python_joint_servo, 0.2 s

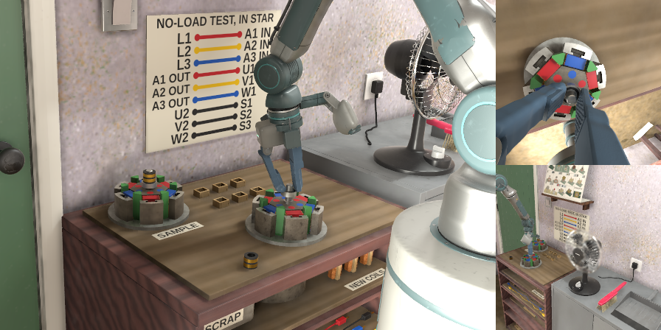R joints 13 38 114 -20 35 -136, 478 -150 112, -13 -17 -98, -62 -75 22, 20. Torso joints 305. Camera -204 929 604, 56 -75 -34, -79 -61 6
arm.servo_j([0.220, 0.661, 1.992, -0.347, 0.611, -2.372])
arm.gripper.move(0.020)
torso.move(0.305)

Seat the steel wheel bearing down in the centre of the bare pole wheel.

arm.servo_j([0.219, 0.690, 1.985, -0.361, 0.595, -2.356])
arm.gripper.move(0.021)
